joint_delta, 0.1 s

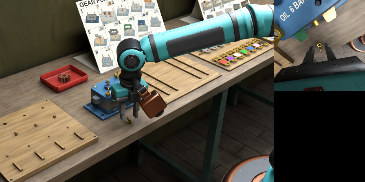R joints 9 4 102 0 73 -109, 683 -95 32, 0 1 -100, -98 -18 0, 36. Camera 937 951 795, -22 -82 -53, -97 24 3

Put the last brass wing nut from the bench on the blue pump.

R500503515500482500500
